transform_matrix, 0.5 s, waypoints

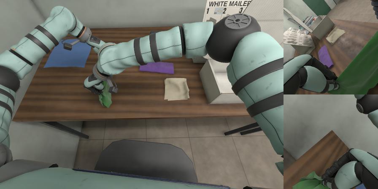R 356 217 128, -1 0 -100, -10 100 0, 0, tips 11 31 104, 17 35 103, 3 38 105. L 544 235 128, -1 0 -100, -10 100 0, 0, tips 12 -34 105, 18 -42 105, 4 -41 105. Base. Head 6 54. Camera 132 9 565, 47 6 -88, 10 -100 -1
right matrix: -0.995 -0.099 -0.009 0.356 -0.099 0.995 0.000 0.217 0.009 0.001 -1.000 0.128; gripper: 0.000; thumb: 0.011 0.031 0.104; index: 0.017 0.035 0.103; middle: 0.003 0.038 0.105
left matrix: -0.995 -0.099 -0.010 0.544 -0.099 0.995 -0.001 0.235 0.010 0.000 -1.000 0.128; gripper: 0.000; thumb: 0.012 -0.034 0.105; index: 0.018 -0.042 0.105; middle: 0.004 -0.041 0.105
base: 0.000 0.000 0.000
head: 0.098 0.949

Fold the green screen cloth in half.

right matrix: -0.995 -0.098 -0.007 0.357 -0.098 0.995 0.001 0.218 0.007 0.002 -1.000 0.129; thumb: 0.018 0.063 0.086; index: 0.014 0.017 0.090; middle: 0.004 0.027 0.098
left matrix: -0.995 -0.099 -0.009 0.544 -0.099 0.995 -0.001 0.235 0.009 0.000 -1.000 0.128; thumb: 0.018 -0.071 0.083; index: 0.014 -0.017 0.090; middle: 0.004 -0.029 0.098
